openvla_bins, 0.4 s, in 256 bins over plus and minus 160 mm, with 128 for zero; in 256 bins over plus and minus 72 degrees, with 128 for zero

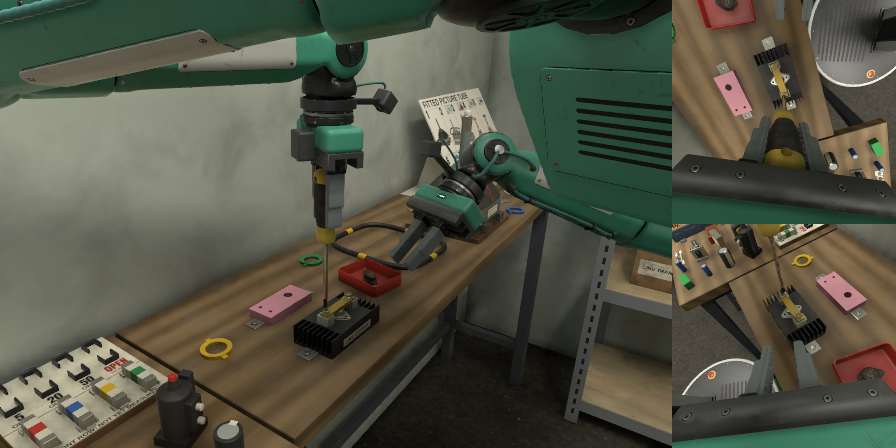R 106 51 744, -65 74 -16, -53 -29 80, 24. L -12 -14 650, -1 94 35, 40 32 -86, 31. Camera 414, 0 -94 -35

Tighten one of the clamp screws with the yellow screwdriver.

128 128 128 128 128 128 55 127 128 129 129 49 98 0
